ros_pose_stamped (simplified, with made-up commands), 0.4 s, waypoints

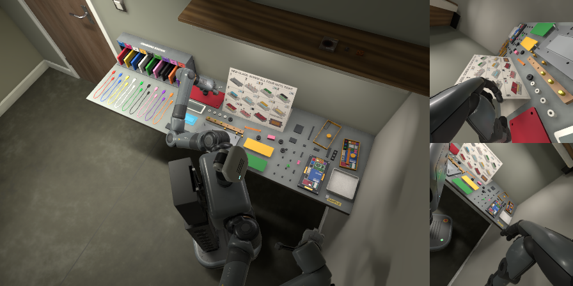R 276 -318 1179, -4 -24 -97, 65 73 -21, 96, tips 17 -13 122, 29 106 123, 6 107 125, -18 107 121. L 97 655 932, 25 21 -94, -88 45 -13, 17, tips 17 -23 107, 26 -69 109, 6 -44 75, -13 -40 66. Base. Camera 14 -427 2304, 2 48 -88, 98 -20 -8
right_pose: {position: {x: 0.2757, y: -0.3177, z: 1.1794}, orientation: {x: 0.349, y: 0.929, z: -0.120, w: 0.024}}
right_gripper: {position: 0.0960}
right_thumb: {thumb_x: 0.0169, thumb_y: -0.0127, thumb_z: 0.1219}
right_index: {index_x: 0.0291, index_y: 0.1060, index_z: 0.1235}
right_middle: {middle_x: 0.0056, middle_y: 0.1070, middle_z: 0.1246}
right_ring: {ring_x: -0.0180, ring_y: 0.1068, ring_z: 0.1211}
left_pose: {position: {x: 0.0971, y: 0.6545, z: 0.9324}, orientation: {x: -0.523, y: 0.836, z: 0.023, w: 0.165}}
left_gripper: {position: 0.0167}
left_thumb: {thumb_x: 0.0172, thumb_y: -0.0233, thumb_z: 0.1074}
left_index: {index_x: 0.0260, index_y: -0.0691, index_z: 0.1091}
left_middle: {middle_x: 0.0056, middle_y: -0.0441, middle_z: 0.0749}
left_ring: {ring_x: -0.0131, ring_y: -0.0400, ring_z: 0.0663}
base: {forward: 0.0000, left: 0.0000, turn_left: 0.000}

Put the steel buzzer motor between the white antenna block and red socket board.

right_pose: {position: {x: 0.2760, y: -0.3174, z: 1.1796}, orientation: {x: 0.349, y: 0.929, z: -0.120, w: 0.024}}
right_thumb: {thumb_x: 0.0168, thumb_y: -0.0127, thumb_z: 0.1219}
right_index: {index_x: 0.0291, index_y: 0.1059, index_z: 0.1235}
left_pose: {position: {x: 0.1086, y: 0.7376, z: 0.8869}, orientation: {x: -0.620, y: 0.757, z: 0.089, w: 0.186}}
left_gripper: {position: 0.0172}
left_thumb: {thumb_x: 0.0171, thumb_y: -0.0237, thumb_z: 0.1082}
left_index: {index_x: 0.0262, index_y: -0.0690, index_z: 0.1092}
left_middle: {middle_x: 0.0056, middle_y: -0.0441, middle_z: 0.0746}
left_ring: {ring_x: -0.0133, ring_y: -0.0401, ring_z: 0.0658}
